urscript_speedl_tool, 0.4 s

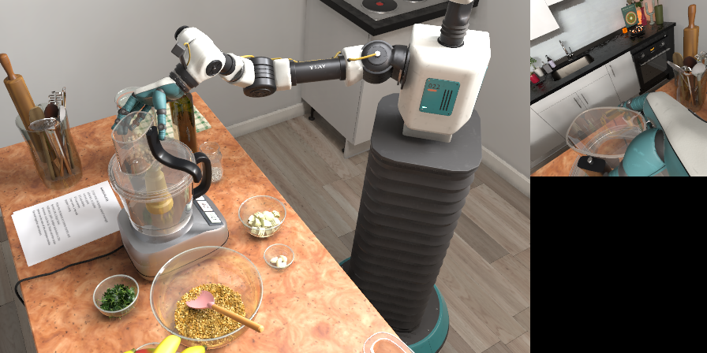R -278 711 924, -22 61 -76, -95 4 31, 95, tips 12 -7 124, 24 104 125, 6 100 127, -12 100 123, -27 94 107. Camera 1094, 0 68 74, 100 0 0

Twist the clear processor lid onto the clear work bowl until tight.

speedl(in_tool([0.000, 0.000, 0.000, 0.00, 0.00, 0.00]), a=5)
rq_move(16)
set_thumb([0.000, 0.000, 0.000])
set_index([-0.001, -0.018, 0.002])
set_middle([0.000, 0.000, 0.000])
set_ring([0.000, 0.000, 0.000])
set_little([0.000, 0.000, 0.000])
